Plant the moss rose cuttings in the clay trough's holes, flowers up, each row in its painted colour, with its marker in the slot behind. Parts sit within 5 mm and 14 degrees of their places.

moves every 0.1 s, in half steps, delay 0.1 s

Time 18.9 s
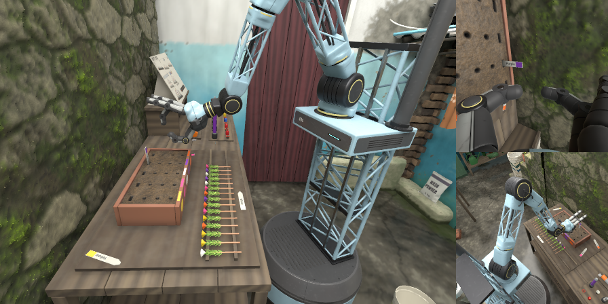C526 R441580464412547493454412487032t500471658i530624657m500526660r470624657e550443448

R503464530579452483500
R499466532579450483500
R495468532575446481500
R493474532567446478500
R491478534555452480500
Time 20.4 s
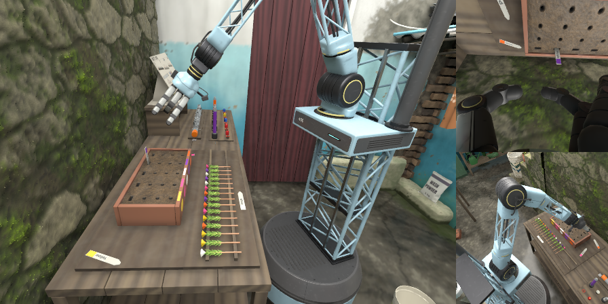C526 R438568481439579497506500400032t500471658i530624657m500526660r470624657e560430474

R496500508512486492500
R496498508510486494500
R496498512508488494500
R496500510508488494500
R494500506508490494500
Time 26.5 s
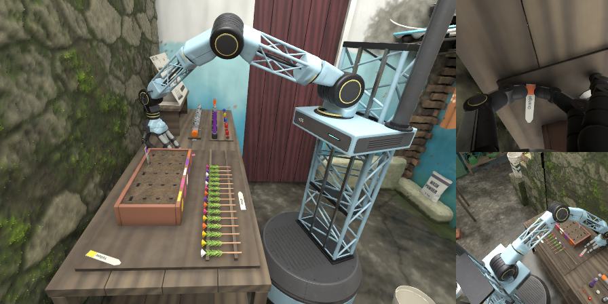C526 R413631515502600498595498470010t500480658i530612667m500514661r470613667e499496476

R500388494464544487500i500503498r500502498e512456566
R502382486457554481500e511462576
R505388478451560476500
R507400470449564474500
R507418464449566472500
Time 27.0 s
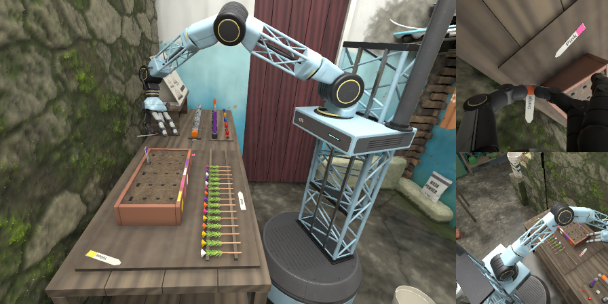C526 R414603511507592462571469437010t500480658i530615665m500514661r470614665e502486493

R509434460449564472500
R509450458451564470500
R511460458451566468500
R511470458449566468500
R511474458449566466500
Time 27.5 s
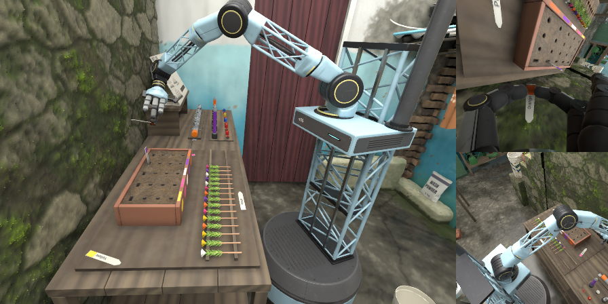C526 R416589501496570429521431430010t500480658i530615665m500514661r470614665e505481501

R511484460451564466500
R511488458451564466500
R513494460449562466500e521470523
R513496464449562466500
R513500466449560468500
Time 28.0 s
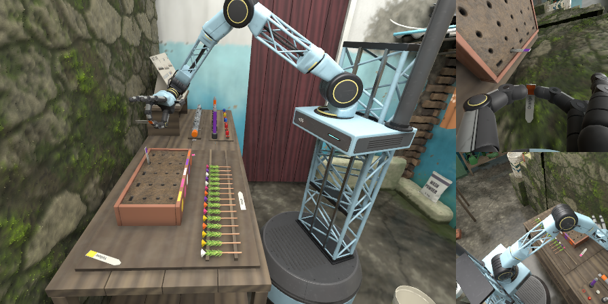C526 R418584489462537415461411478010t500480658i530615665m500514661r470614665e511472507

R513502464447560468500
R511504466445558470500
R509506470445558472500
R509506472445558474500
R509506474443558476500
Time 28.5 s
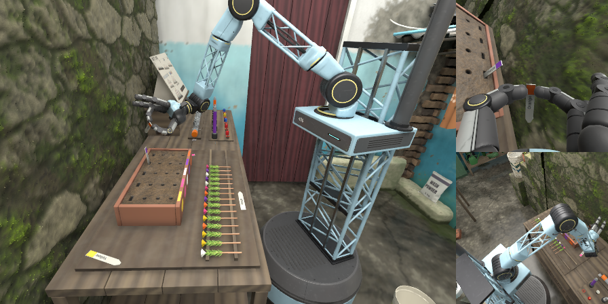C526 R420584481427515433444432547010t500480658i530615665m500514661r470614665e514468510

R509506476445556480500
R507508480447554482500
R505506482448552486500
R503506484448552488500
R500506488454546492500e487518484
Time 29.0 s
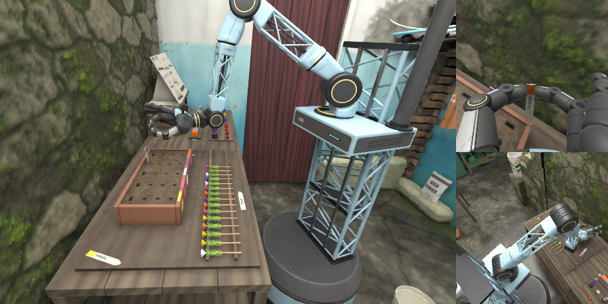C526 R421586477404505472471476593010t500480658i530615665m500514661r470614665e512471509

R500504492464538495500
R500502494478524499500
R498498498490512500500
R498500500
hold
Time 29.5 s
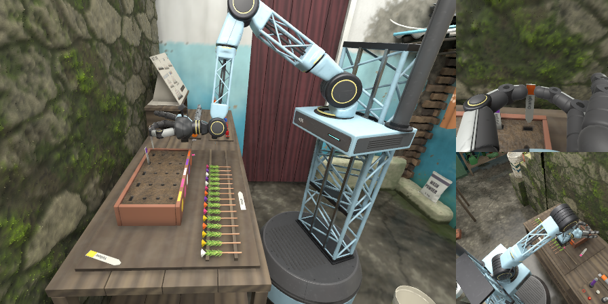C526 R421587476400505494494500600010t500480658i530615665m500514661r470614665e511473506

hold
R500504500
R500514500500498502500
R502522498
R502528500
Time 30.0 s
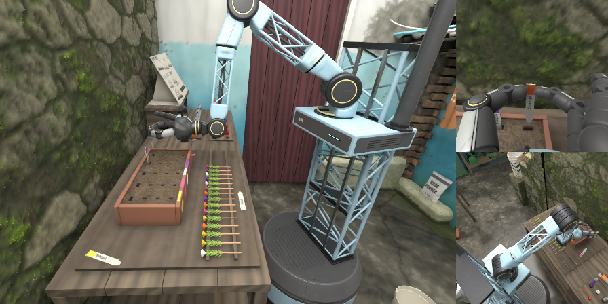C526 R421589476400504494494500600010t500480658i530615665m500514661r470614665e509476507

R502532498
R502538500
R500542500
R500540500
R500534500
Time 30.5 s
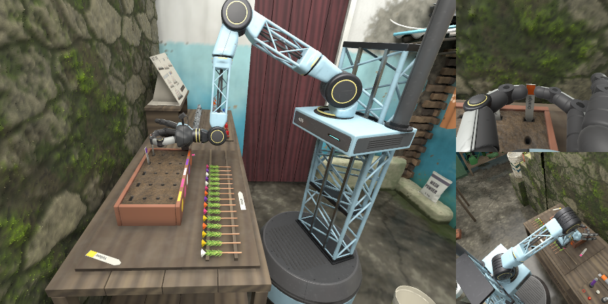C526 R421598475400504493493500600010t500480658i530615665m500514661r470614665e504485507

R500524500t500501500m500497498r500501500
R502512500m500499499
Rt500499500m500501500r500499500
R500502500
Rr500499500
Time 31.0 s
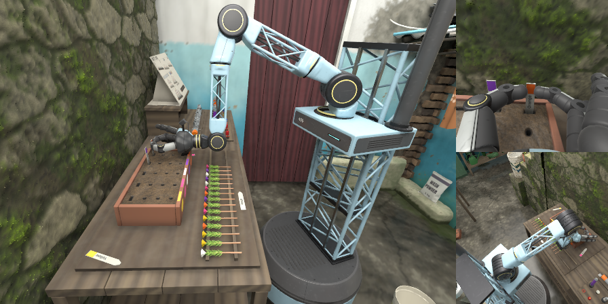C526 R422603475400504493493500600011t500480658i530615665m500514660r470614665e502488507

Rt500497500i500504497m500505500r500505497
Rt500494500i500507495m500508500r500507496
Rt500491500i500508494m500511500r500507495
Ri500506495m500509500r500505495
Rt500496500i500503497r500504496
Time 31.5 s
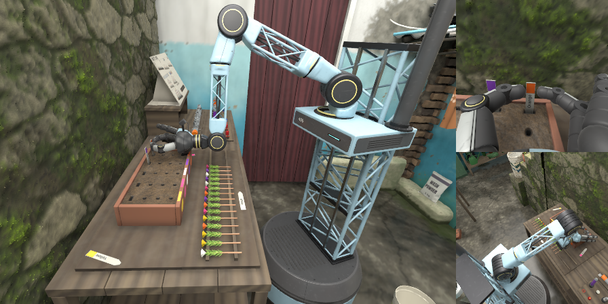C526 R421603475400504493493500600026t500473658i530622659m500523660r470621660e502488507

hold
Ri500503497
hold
hold
hold
R512498502500500498500
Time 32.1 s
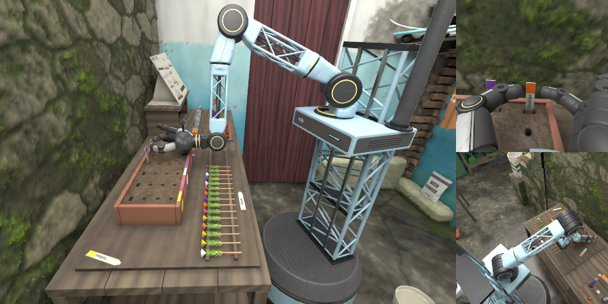C526 R421603475400504493493500600032t500471658i530622659m500527660r470624657e502488507

R524494503500502494500
R528490507501508478500
R522490513501516462500
R517492521500520450500e562398508
R513496528498520446500
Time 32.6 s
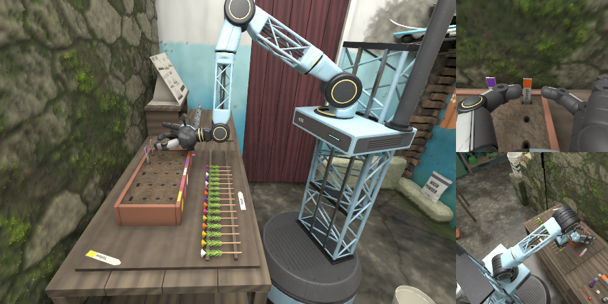C526 R427602478404527503503500600032t500471658i530622659m500527660r470624657e511473507

R511498540496518446500
R510500544496518448500
R510502550494516448500
R510506554494512450500
R510506558492506452500
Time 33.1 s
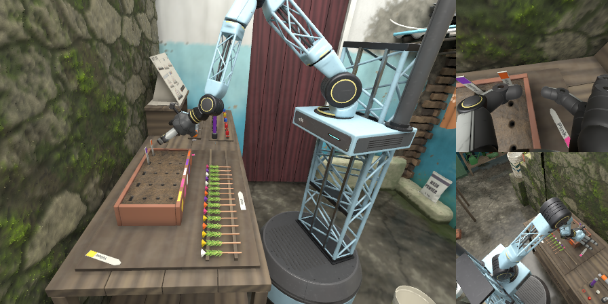C526 R430603491427567513518500598032t500471658i530622659m500527660r470624657e526454506

R510508556492500456500
R508508554493496458500
R506508550495482462500
R504506546493466466500
R508510552495450468500
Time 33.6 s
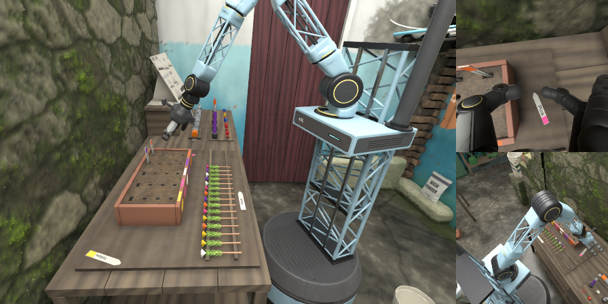C526 R433606504454589502506501600032t500471658i530622659m500527660r470624657e530449498

R508512548497434470500
R507512540501422472500
R505510540503418472500
R505510540505416472500
R503512536509416474500
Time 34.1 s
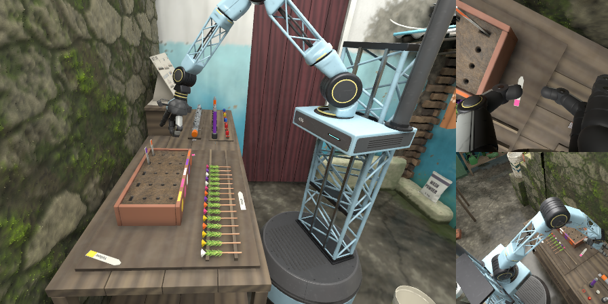C526 R435608515485597482442506581033t500471658i530622659m500527660r470624657e523458508

R503512534513414476500
R503512532517414479500
R505510530519414483500
R505510530516412489500
R505510528510408490500
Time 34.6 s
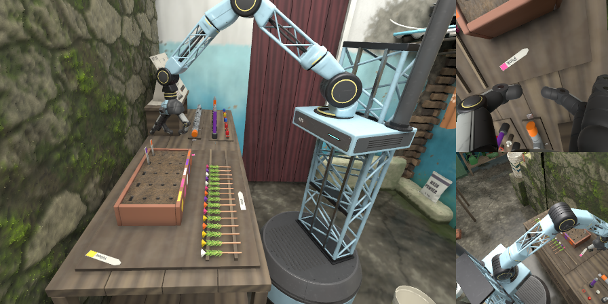C526 R436611524512599495402512517033t500471658i530622659m500527660r470624657e514468509

R507512530506404492500
R505512528502402492500
R507510526502404492500
R505510524504404494500
R505510520506404496500
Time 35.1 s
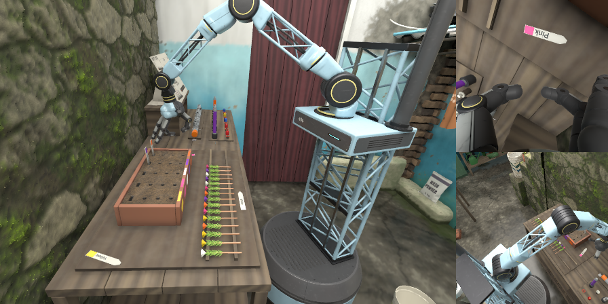C526 R438614532516598510420519442033t500471658i530622659m500527660r470624657e513470512

R505508518508404496500
R506508514508406496500
R506508512508406498500
R506506508508406500500
R506504504506420502500
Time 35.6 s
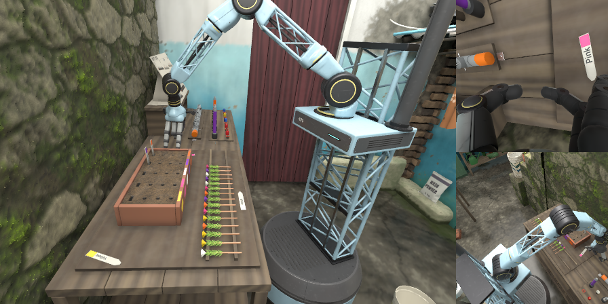C526 R439616536502597526494526404033t500471658i530622659m500527660r470624657e516466514

R504502502504440502500
R502502502502464500500
hold
hold
R502524498502502502500
